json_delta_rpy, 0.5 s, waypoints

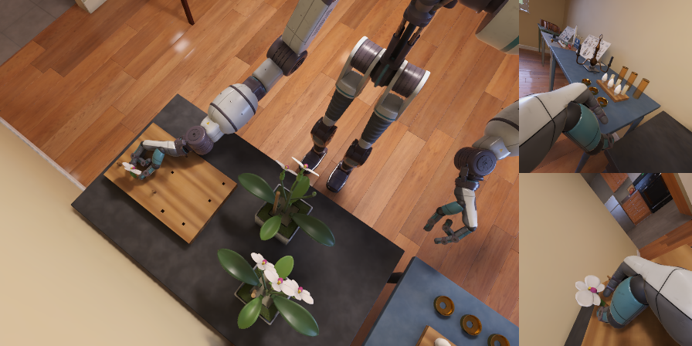R 749 -518 68, 96 -2 -28, -3 -100 -3, 12, tips 22 35 153, 23 81 154, 8 54 93. L 342 426 133, 74 -27 -62, -35 -94 -1, 12, tips 21 -35 153, 23 -81 155, 9 -54 93. Base. Camera 786 56 1147, -26 -19 -95, -59 81 0

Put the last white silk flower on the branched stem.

{"right": {"position": {"x": 12.6, "y": -1.1, "z": 0.6}, "rotation": {"roll": 0.0, "pitch": 0.1, "yaw": -0.1}, "grip": 0.11, "thumb": {"thumb_x": 0.2, "thumb_y": 0.0, "thumb_z": 0.0}, "index": {"index_x": -0.4, "index_y": 0.4, "index_z": 0.0}, "middle": {"middle_x": -0.1, "middle_y": 0.0, "middle_z": -0.1}}, "left": {"position": {"x": -0.2, "y": 0.1, "z": 0.1}, "thumb": {"thumb_x": -0.2, "thumb_y": 0.2, "thumb_z": 0.0}, "index": {"index_x": 0.0, "index_y": 0.1, "index_z": 0.0}, "middle": {"middle_x": 0.0, "middle_y": 0.0, "middle_z": 0.1}}, "base": {"forward": 0.0, "left": 0.1, "turn_left": 0.0}}
